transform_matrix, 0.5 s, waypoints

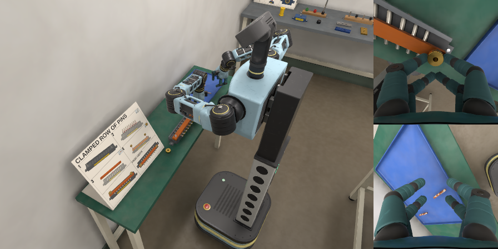R 382 -382 90, 31 -15 -94, -80 49 -34, 36, tips 19 -26 131, 19 26 131, -19 26 131, -19 -26 131. L 376 -128 62, -1 0 -100, 50 -86 0, 23, tips 19 19 130, 19 -20 131, -19 -7 127, -19 6 127. Base. Camera -191 911 1134, 37 -59 -72, -85 -53 1
right matrix: -0.510 -0.803 0.308 0.382 -0.860 0.488 -0.150 -0.382 -0.030 -0.341 -0.940 0.090; gripper: 0.036; thumb: 0.019 -0.026 0.131; index: 0.019 0.026 0.131; middle: -0.019 0.026 0.131; ring: -0.019 -0.026 0.131
left matrix: 0.864 0.504 -0.005 0.376 0.504 -0.864 -0.002 -0.128 -0.006 -0.001 -1.000 0.062; gripper: 0.023; thumb: 0.019 0.019 0.130; index: 0.019 -0.020 0.131; middle: -0.019 -0.007 0.127; ring: -0.019 0.006 0.127
base: 0.000 0.000 0.000

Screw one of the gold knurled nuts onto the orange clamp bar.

right matrix: -0.512 -0.802 0.307 0.382 -0.858 0.491 -0.151 -0.382 -0.030 -0.341 -0.940 0.091; ring: -0.019 -0.026 0.130
left matrix: 0.859 0.512 0.001 0.376 0.512 -0.859 0.001 -0.128 0.002 0.000 -1.000 0.061; gripper: 0.037; thumb: 0.019 0.025 0.130; index: 0.019 -0.027 0.130; middle: -0.019 -0.024 0.130; ring: -0.019 0.024 0.130
base: 0.000 -0.001 0.000
